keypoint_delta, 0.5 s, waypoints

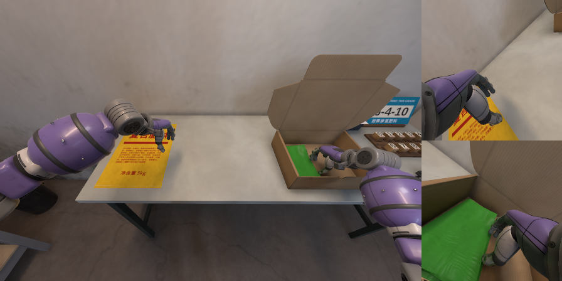R 457 535 374, 0 100 7, 0 -7 100, 49, tips 15 15 124, 24 79 126, 6 79 125, -10 40 66. L -170 423 396, 0 100 0, -26 0 -97, 49, tips 15 -15 125, 24 -79 125, 6 -79 126, -10 -40 66. Base. Head 0 46. Camera 1385, 0 72 70, 100 0 0

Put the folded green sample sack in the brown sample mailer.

R497510493499500495499500504t500499501i500500500m500500501r500500499 L500500500499500496501500504t500500500i500501500m500500500r500500500
